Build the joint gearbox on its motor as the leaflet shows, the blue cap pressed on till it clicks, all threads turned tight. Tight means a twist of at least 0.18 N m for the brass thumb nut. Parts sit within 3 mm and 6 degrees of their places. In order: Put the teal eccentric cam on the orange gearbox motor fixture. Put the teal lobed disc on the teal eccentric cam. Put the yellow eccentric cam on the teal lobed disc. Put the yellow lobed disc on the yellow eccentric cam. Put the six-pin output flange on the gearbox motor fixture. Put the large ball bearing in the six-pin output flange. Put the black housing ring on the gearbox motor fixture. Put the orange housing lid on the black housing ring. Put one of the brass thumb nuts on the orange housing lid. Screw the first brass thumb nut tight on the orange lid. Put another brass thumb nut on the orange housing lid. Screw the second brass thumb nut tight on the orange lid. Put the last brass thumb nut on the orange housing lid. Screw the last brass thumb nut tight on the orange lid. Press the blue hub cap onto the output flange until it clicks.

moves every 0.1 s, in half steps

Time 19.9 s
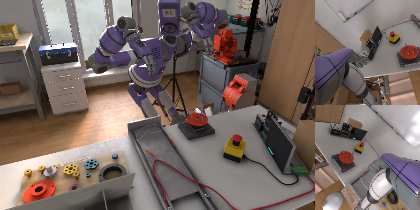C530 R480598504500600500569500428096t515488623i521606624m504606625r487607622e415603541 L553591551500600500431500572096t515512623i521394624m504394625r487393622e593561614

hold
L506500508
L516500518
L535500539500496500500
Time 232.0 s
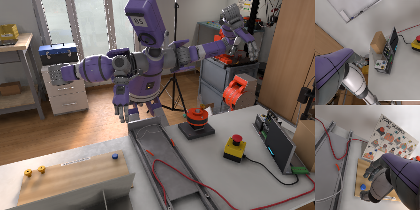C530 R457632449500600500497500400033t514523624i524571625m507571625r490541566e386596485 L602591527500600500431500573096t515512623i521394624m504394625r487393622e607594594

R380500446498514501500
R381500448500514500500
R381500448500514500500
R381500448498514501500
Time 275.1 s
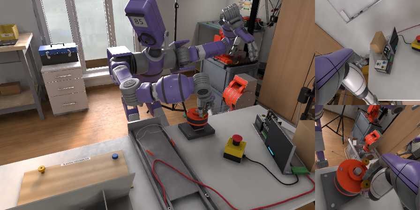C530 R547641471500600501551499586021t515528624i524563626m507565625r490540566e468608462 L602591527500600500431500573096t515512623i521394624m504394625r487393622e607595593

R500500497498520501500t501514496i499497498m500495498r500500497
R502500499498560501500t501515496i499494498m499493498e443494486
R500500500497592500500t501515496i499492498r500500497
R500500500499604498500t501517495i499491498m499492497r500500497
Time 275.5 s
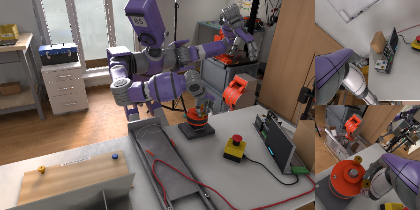C530 R547642471499600499584501555019t516530624i524564625m506564625r490540562e459607460 L602591527500600500431500573096t515512623i521394624m504394625r487393622e607595593

R500500500500604497500t501519494i499490497m500491496e433462491
R500500500502602499500t501521493i498489497m500490496r500500497
R500500500502598499500
R502500499502592499500r500501497
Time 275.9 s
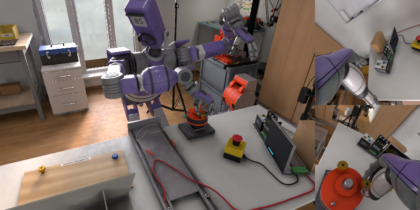C530 R547642471499600500599501486018t515531624i524563625m506564625r490540559e449598459 L602591527500600500431500572096t515512623i521394624m504394625r487393622e607595593

R500500497499588498500
R500500497500580500500
R500500497500578500500t502516495i499492497m500492497r500501499e543474510
R500500497500572500500t502514496i499493498m500493498
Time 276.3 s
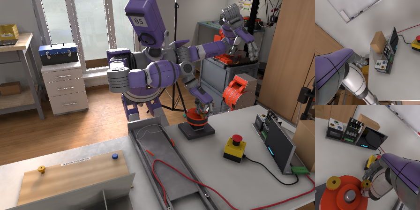C530 R547642471500600500576500435018t514530624i524563625m507564625r490542557e455593460 L602591527500600500431500572096t515512623i521394624m504394625r487393622e607595593

R500500497500568500500t503517495m499492497r500501499
R499500498500566500500t504520493i498491497m499491496r499501499
R499500498500566500500t505522493i497490497m499490496e555484518
R500500497498564501500i497490496
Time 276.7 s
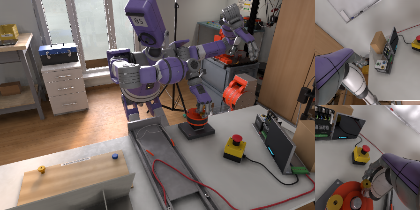C530 R547641471500600500538500408018t513530624i524563625m506563625r489543556e466590463 L602591527500600500431500573096t515512623i521394624m504394625r487393622e607594593

R500500497498558501500
R499500498500542500500t507522492
R499500498500484500500
hold
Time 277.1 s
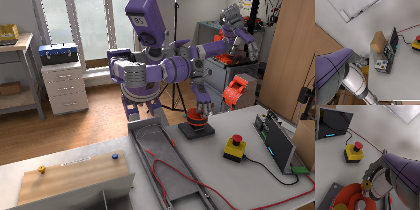C530 R547642471500600500529500404018t513530624i523562625m506562625r489543556e471590465 L602591527500600500431500573096t515512623i521394624m504394625r487393622e607594594

hold
hold
hold
R502500499502514499500t506526490i498488496m500491495
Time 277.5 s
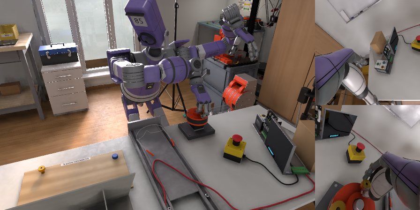C530 R547642471500600500529500404018t514530624i523563625m506562625r489543556e470590464 L602591527500600500431500573096t515512623i521394624m504394625r487393622e607594594

R502500499503526500500t507529488i498486495m500489495e523496510
R502500499503532500500t507530488
R500500497500534500500t509530488m500488495
R500500497500534500500i497486495e528484516
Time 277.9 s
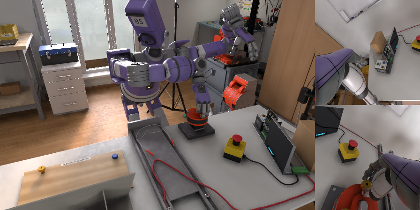C530 R547642471500600500507500400017t512530624i524562625m506563625r489543556e475590466 L602591527500600500431500573096t515512623i521394624m504394625r487393622e607595593

R502500499500532500500e525472519
R499500498500526500500
R499500498501518502500t511531488i497488496m499487494e513488510
R499500498501512502500
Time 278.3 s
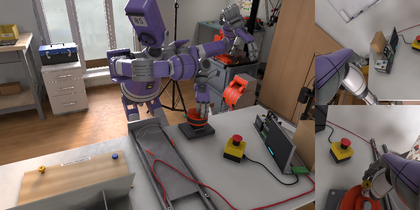C530 R547642471500600500491500400017t512530624i524561625m506563625r489543556e479586469 L602591527500600500431500572096t515512623i521394624m504394625r487393622e607594594

R499500498500512500500e508492507
R499500498500498500500
hold
hold
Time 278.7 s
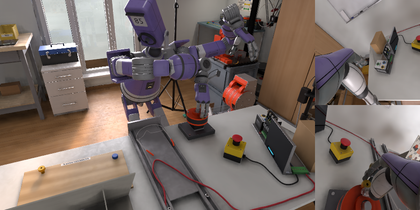C530 R547641471500600500491500400017t514530624i524561625m506563625r489543556e479585470 L602591527500600500431500573096t515512623i521394624m504394625r487393622e607594594

hold
hold
R496500498502510499500e502494503
R496502498502518499500e507484509
R496502498503514500500
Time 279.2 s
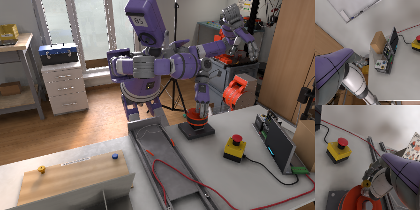C530 R547642471501600500484500401017t514530624i524561625m506563625r489543556e480583471 L602591527500600500431500572096t515512623i521394624m504394625r487393622e607594594

R496500498501506502500t510530487i498487495
hold
hold
R500500500500500500500
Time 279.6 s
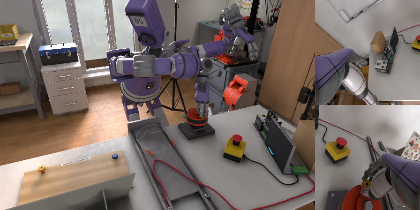C530 R547641471500600500483500401017t515530624i525561625m506563625r489543556e481583471 L602591527500600500431500573096t515512623i521394624m504394625r487393622e607595593

hold
hold
R499500498i496486494
R500500500500500500500
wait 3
R500500500500500500500
hold
hold
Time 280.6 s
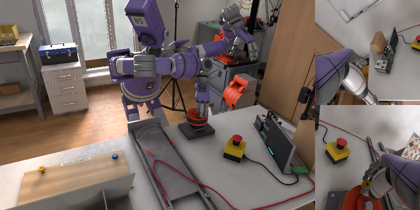C530 R547642471500600499484499401017t515531624i524562625m505563625r489543556e481583472 L602591527500600500431500573096t515512623i521394624m504394625r487393622e607595593

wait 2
Rt506517495i498492498m500492497
Rt501502500i500499500m500499500
Rt500499500i500501500m500501500
Rt500499500i500501500m500501500
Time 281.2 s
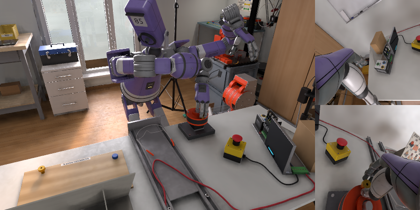C530 R547641471500600499484499401021t514528624i524564625m505565625r489543556e481583472 L602591527500600500431500573096t515512623i521394624m504394625r487393622e607595593

Rt501499500i500502500m500502500
Rt501498500i500502500m500503500
Rt501494500i500506500m500505500r500499503
Rt501495500m501504500r501498506
Rt500497500i500503500m501502500r501498508
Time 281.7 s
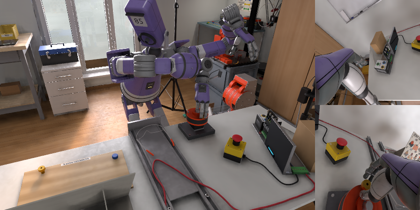C530 R547642471500600499483499401032t515523624i524570625m506570625r490541560e481583472 L602591527500600500431500573096t515512623i521394624m504394625r487393622e607595593

Ri500501500
R499492498503500500500t500501500r500499504
R498478497503502500500
R480462490t500499500i500501500m500501500r500500502
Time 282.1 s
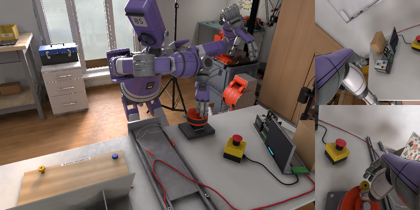C530 R547639471500600500483500402031t515523624i524570625m506570625r490540565e481582472 L602591527500600500431500573096t515512623i521394624m504394625r487393622e607595593

R447454480t500499500
R413458469
R389476462e388466473
R379492457501502502500e374462481
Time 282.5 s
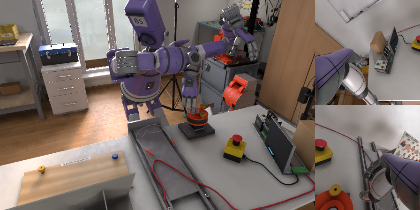C530 R528632464501600500483500402033t515523624i524571625m506571625r490540566e464577467 L602591526500600500431500573096t515512623i521394624m504394625r487393622e607595593

R373498457e367480484
R370500456501502502500e362502488
R372500455500502500500e359512498
R372500455500504500500e361526506
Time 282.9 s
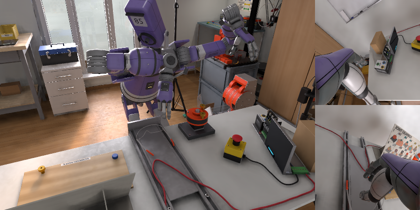C530 R502632455501600500481500402033t515523624i524571625m506571625r490540566e436575465 L602591526500600500431500573096t515512623i521394624m504394625r487393622e607595594

R373502457e364538517
R373502457
R373502457501502502500
R373500457501504502500
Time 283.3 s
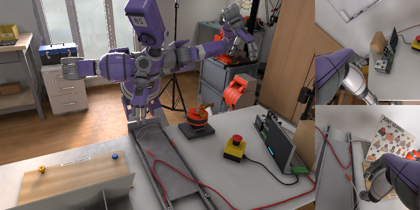C530 R475632446501600501480501402033t515523624i524571625m506571625r490540566e407584471 L602591527500600500431500573096t515512623i521394624m504394625r487393622e607595594

R376500457
R376500457498502501500
R373500457498504501500
R370500456
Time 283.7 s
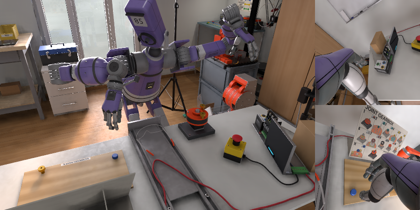C530 R449632437501600501477501403033t515523624i524571625m506571625r490540566e385595485 L602591527500600500431500573096t515512623i521394624m504394625r487393622e607595594

R375500455
R372502455500502500500
R373500457500504500500
R374500458
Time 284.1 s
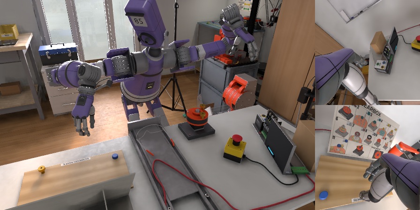C530 R422632428501600501476501403033t515523624i524571625m506571625r490540566e375604500 L602591527500600500431500573096t515512623i521394624m504394625r487393622e607595594

R372500455
R373502457498502501500
R373502457
R379516457
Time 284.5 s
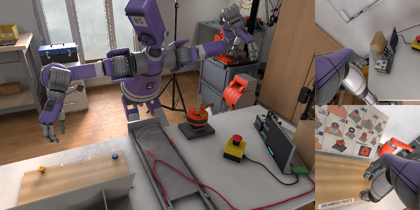C530 R396633419501600501475501403033t515523624i524571625m506571625r490540566e371607507 L602591527500600500431500573096t515512623i521394624m504394625r487393622e607595594

R388540460498502501500
R411570470
R438594479
R467598487
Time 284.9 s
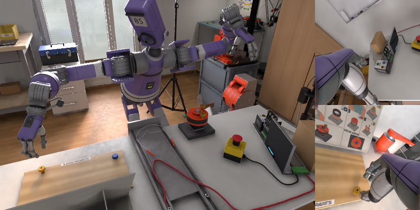C530 R379648414500600501474501403033t515523624i524571625m506571625r490540566e370608510 L602591527500600500431500573096t515512623i521394624m504394625r487393622e607595594

R487588493
R498566497e501508502
R500546500e502508499
R502524499
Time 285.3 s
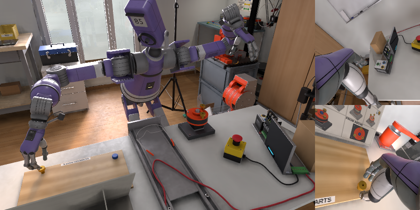C530 R377660413500600501474501403033t515523624i524571625m506571625r490540566e370609511 L602591527500600500431500573096t515512623i521394624m504394625r487393622e607595593

hold
R501504502
hold
hold
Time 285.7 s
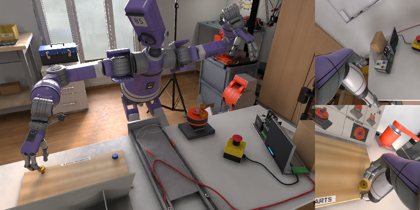C530 R378661413500600500474500403033t515523624i524571625m506571625r490540566e370609511 L602591527500600500431500573096t515512623i521394624m504394625r487393622e607595593

R499504493
R499508488
R498514491
R498516497
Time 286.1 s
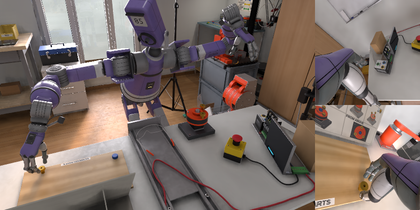C530 R377663412500600500474501403033t515523624i524571625m506571625r490540566e370609509 L602591527500600500431500573096t515512623i521394624m504394625r487393622e607594593

R500516500
R500514500
R500510500
R500506500
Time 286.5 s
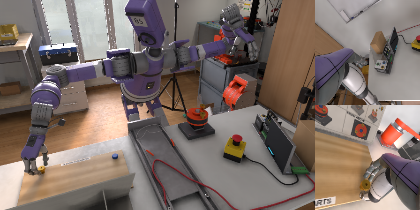C530 R377665412500600500474501403033t515523624i524571625m506571625r490540566e370609509 L602591527500600500431500573096t515512623i521394624m504394625r487393622e607594593

hold
hold
Rt500503500i500498500m500498500
Rt500506500i500495500m500495500
hold
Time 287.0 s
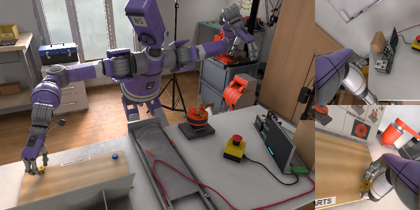C530 R377666412500600500474500403027t515526624i524568625m506568625r490540566e370609509 L602591527500600500431500573096t515512623i521394624m504394625r487393622e607594593

Rt500505500i500495500m500495500
Rt500505500i500495500m500495500
Rt500502500i500495500m500495500
Ri500499500m500499500
